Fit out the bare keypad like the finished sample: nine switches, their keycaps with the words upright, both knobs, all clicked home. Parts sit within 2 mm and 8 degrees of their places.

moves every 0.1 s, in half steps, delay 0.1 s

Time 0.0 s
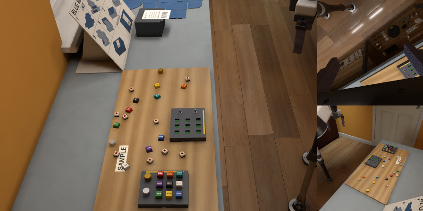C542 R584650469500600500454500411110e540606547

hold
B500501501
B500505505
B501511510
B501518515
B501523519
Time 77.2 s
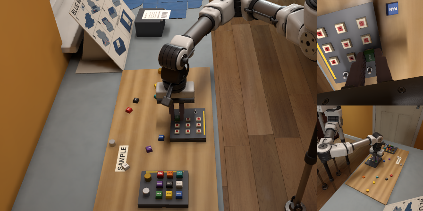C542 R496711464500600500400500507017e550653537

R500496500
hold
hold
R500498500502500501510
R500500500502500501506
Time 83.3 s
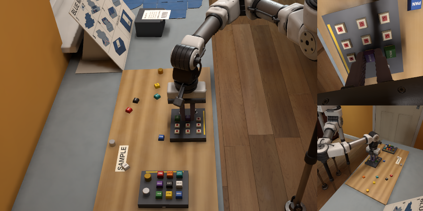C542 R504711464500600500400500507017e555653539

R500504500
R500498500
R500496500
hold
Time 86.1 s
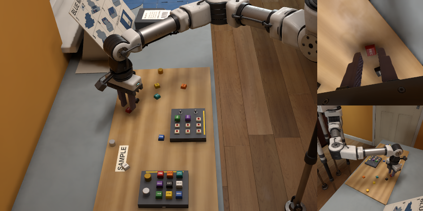C542 R455713484500600500417501556027e535652527

R500500500
hold
R500508500
R501518498
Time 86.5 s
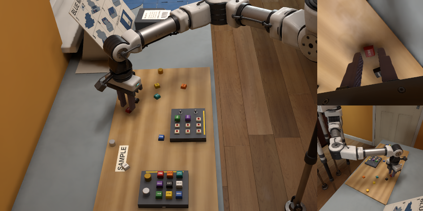C542 R455713484500600500417500556027e535653527

R500524500
R500518500
hold
R500502500
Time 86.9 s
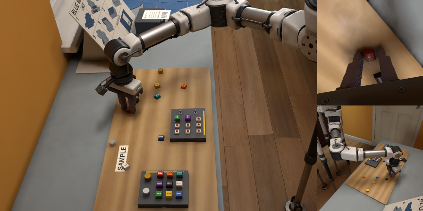C542 R455717484500600500417500555027e535654527

hold
R500500500500498500473
R500500500
hold
hold
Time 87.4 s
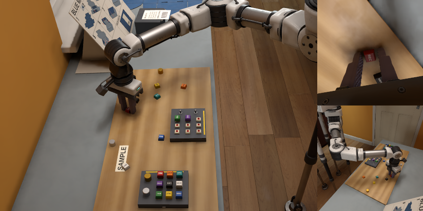C542 R455717484500600500416500555020e536654527

hold
hold
R500494500
R500484500
R513468495500496500500
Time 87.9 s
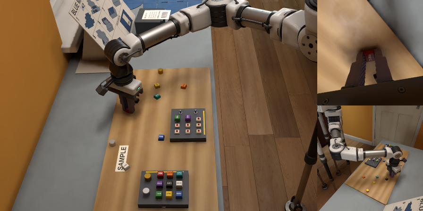C542 R455717484500600500416500555017e535654527

R537458487500488500500
R568456475500480500500
R592464466501476498500e545492535
R608476460499472497500
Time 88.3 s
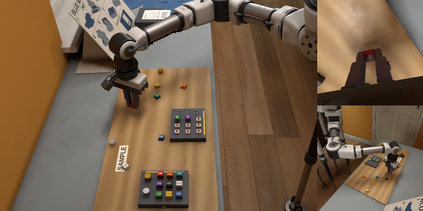C542 R462710481499600500413499549017e539651530

R611486458499472497500
R613490459499472497500
R616494458499472497500
R616498458498472499500
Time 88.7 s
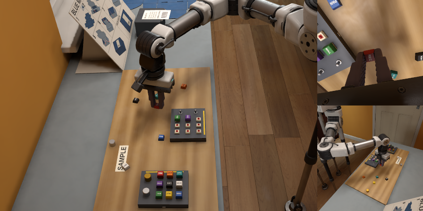C542 R483706473499600500405499531017e549650537

R616502458498472499500e541512517
R602506462501474498500
R581510470501478498500
R549510481499486497500
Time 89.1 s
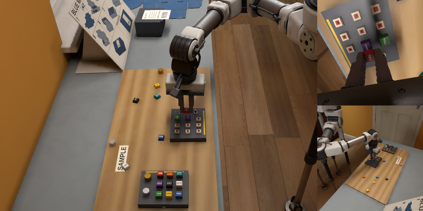C542 R506706466499600500401499513017e557651541

R522506491
hold
hold
R500500500
